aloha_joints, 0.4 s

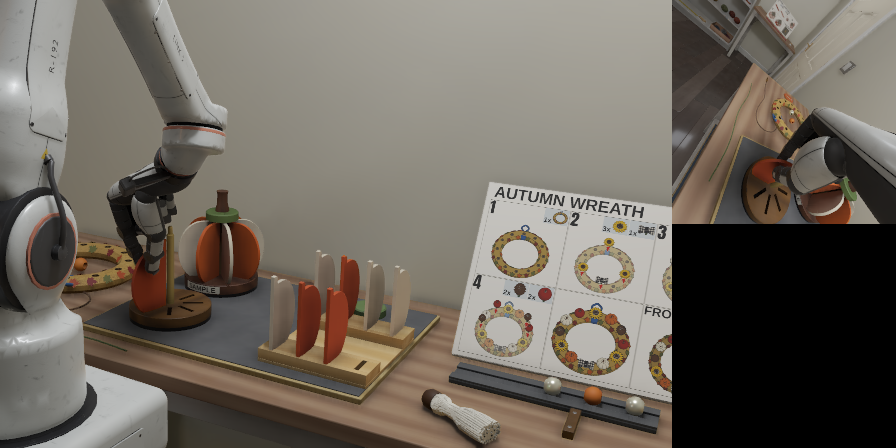R joints -9 11 128 -95 -41 59, 526 212 925, 21 5 -98, 24 97 10, 0, tips 21 53 177, 23 80 178, 10 65 89, -15 61 79, -31 59 72. Torso joints 527. Base. Camera -471 -625 1365, 86 43 -27, 46 -89 5
[-0.161, 0.192, 2.237, -1.663, -0.723, 1.032, 0.00, 0.021, 0.053, 0.177, 0.023, 0.080, 0.178, 0.010, 0.065, 0.089, -0.015, 0.061, 0.079, -0.031, 0.059, 0.072, 0.527, 0.000, 0.000, 0.000]

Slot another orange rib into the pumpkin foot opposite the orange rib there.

[-0.161, 0.166, 2.240, -1.692, -0.731, 1.072, 0.03, 0.021, 0.048, 0.177, 0.022, 0.085, 0.178, 0.009, 0.062, 0.099, -0.014, 0.057, 0.088, -0.031, 0.057, 0.080, 0.527, 0.000, 0.000, 0.000]
